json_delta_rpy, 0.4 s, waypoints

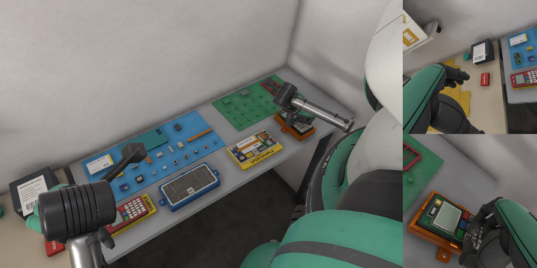R 252 -444 31, 0 1 -100, -48 -88 0, 4, tips 18 33 106, 19 59 108, 7 45 62, -10 42 56, -22 42 51. L 415 274 340, 0 0 -100, -100 0 0, 96, tips 15 12 123, 21 -106 124, 4 -106 125, -12 -107 122, -28 -104 102. Base. Camera 116 328 812, 39 -53 -75, -83 -56 -3

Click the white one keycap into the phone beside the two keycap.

{"right": {"position": {"x": -0.1, "y": -0.8, "z": 3.1}, "rotation": {"roll": 0.1, "pitch": 0.0, "yaw": 0.0}, "grip": 0.00, "thumb": {"thumb_x": 0.0, "thumb_y": 4.4, "thumb_z": 0.0}, "index": {"index_x": -0.1, "index_y": -5.2, "index_z": 0.6}, "middle": {"middle_x": 0.0, "middle_y": -2.0, "middle_z": 12.0}, "ring": {"ring_x": 0.0, "ring_y": -1.0, "ring_z": 10.0}, "little": {"little_x": 1.0, "little_y": -3.0, "little_z": 9.0}}, "left": {"position": {"x": 0.1, "y": -0.2, "z": 0.0}}, "base": {"forward": 0.0, "left": -0.1, "turn_left": 0.0}}
